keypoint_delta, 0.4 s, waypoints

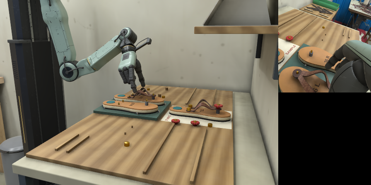R -3 243 1064, 33 94 -10, -35 2 -94, 56, tips 20 5 149, 20 109 150, 8 53 80, -13 51 70. Base. Camera 343, 0 25 97, 100 0 0

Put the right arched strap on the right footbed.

R501498570513496496510494487t499498500i500501500m500499509r500497509 B500500500
